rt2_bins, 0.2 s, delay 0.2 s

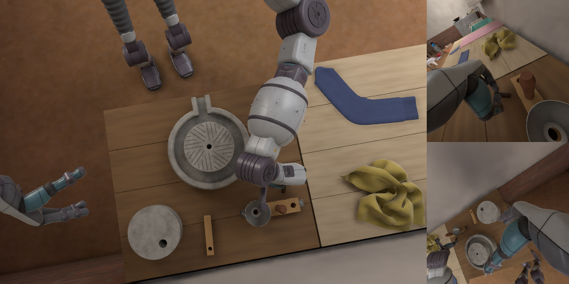R 670 -301 1100, 1 87 -49, 47 -44 -76, 119, tips 21 -14 152, 30 130 154, 6 130 154. L 848 215 793, 14 -4 -99, -20 -98 1, 1, tips 24 -41 133, 27 -71 135, 9 -55 84. Camera 784 -5 1881, -13 5 -99, 38 93 0

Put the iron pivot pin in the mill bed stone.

0 128 128 128 128 128 128 0 128 128 128 128 128 128 128 128 128 130 127 131 128 128 128 254 128 128 128 128 128 128 128 128 128
